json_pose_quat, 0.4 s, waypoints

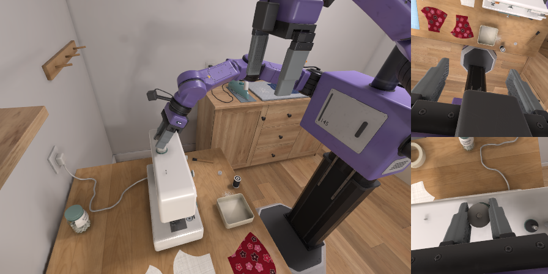R 744 -130 318, 50 2 -87, 5 -100 0, 31. L 548 74 597, 0 0 -100, 0 -100 0, 94. Camera 774 369 711, -28 -75 -60, -95 30 7
{"right": {"position": [0.744, -0.130, 0.318], "rotation": [0.005, -0.966, -0.023, -0.259], "gripper": 0.031}, "left": {"position": [0.548, 0.074, 0.597], "rotation": [0.000, -1.000, 0.001, -0.001], "gripper": 0.094}}

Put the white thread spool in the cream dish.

{"right": {"position": [0.740, -0.128, 0.391], "rotation": [0.007, -0.965, -0.027, -0.259], "gripper": 0.022}, "left": {"position": [0.548, 0.073, 0.597]}}
